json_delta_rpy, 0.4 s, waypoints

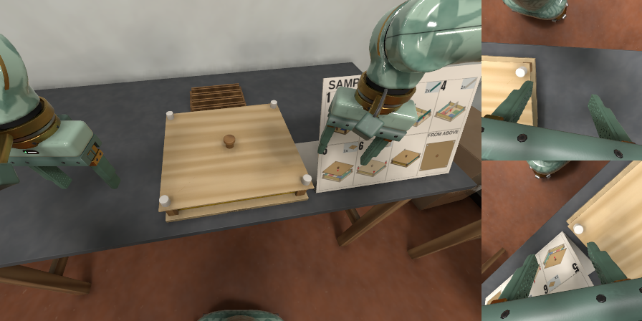R 422 -201 210, 1 1 -100, 34 94 1, 71. L 358 270 207, 0 -1 -100, 1 100 -1, 80. Base. Head 0 52. Camera 161 0 517, 62 0 -79, 0 -100 0

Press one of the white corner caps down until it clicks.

{"right": {"position": {"x": -14.7, "y": -23.7, "z": 44.8}, "rotation": {"roll": -0.4, "pitch": 0.3, "yaw": 8.4}, "grip": 0.73}, "left": {"position": {"x": -0.1, "y": 0.0, "z": 0.2}}, "base": {"forward": 0.0, "left": -0.1, "turn_left": 0.0}}
